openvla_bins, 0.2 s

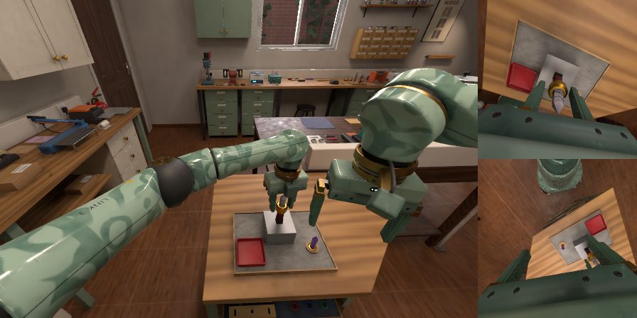R 196 119 333, 0 84 55, -96 -15 23, 110. L 129 142 570, 1 84 55, 98 -13 17, 47. Base. Camera 580, 0 -83 -56

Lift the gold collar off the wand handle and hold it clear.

128 128 128 128 128 128 255 128 128 128 129 169 156 110 128 128 128
